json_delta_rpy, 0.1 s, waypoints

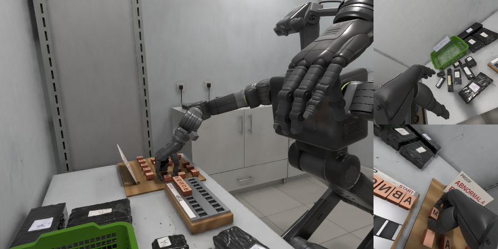R 565 -166 31, 0 0 -100, 99 -13 0, 17, tips 15 24 124, 15 69 125, 6 44 74, -10 40 67, -22 39 60. L 498 398 336, 0 0 -100, -100 0 0, 96, tips 15 12 123, 21 -106 124, 4 -106 125, -13 -107 122, -28 -104 102. Base. Camera 808 664 415, -36 -91 -21, -92 38 -5

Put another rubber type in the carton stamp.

{"right": {"position": {"x": -0.6, "y": 7.1, "z": 36.6}, "rotation": {"roll": -0.1, "pitch": 0.0, "yaw": 0.4}, "grip": 0.12, "thumb": {"thumb_x": 0.0, "thumb_y": 4.0, "thumb_z": -0.1}, "index": {"index_x": 0.1, "index_y": -4.2, "index_z": -0.2}, "middle": {"middle_x": -0.1, "middle_y": -0.3, "middle_z": -0.5}, "ring": {"ring_x": 0.0, "ring_y": 0.1, "ring_z": 0.2}, "little": {"little_x": 0.2, "little_y": 0.2, "little_z": 0.2}}, "left": {"position": {"x": 0.0, "y": 0.4, "z": -0.4}, "rotation": {"roll": 0.0, "pitch": -0.1, "yaw": 0.0}}, "base": {"forward": 0.0, "left": -0.2, "turn_left": 0.0}}
